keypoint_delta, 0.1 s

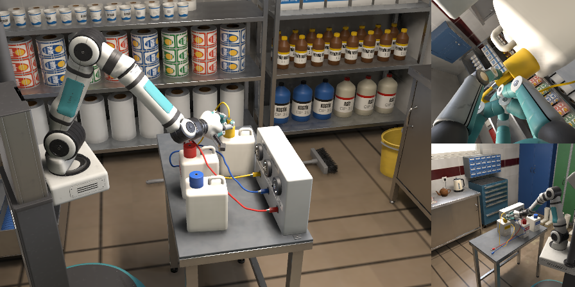R 38 851 1664, 61 25 76, -78 2 62, 10, tips 0 -16 149, -15 4 116, 6 10 150, -6 9 146, 21 8 90. Base. Camera 1071, 0 49 87, 100 1 0

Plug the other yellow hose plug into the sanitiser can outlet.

R500500501492505504508505492t500523485i498503496m499485493r512483487l499499503 B500500500
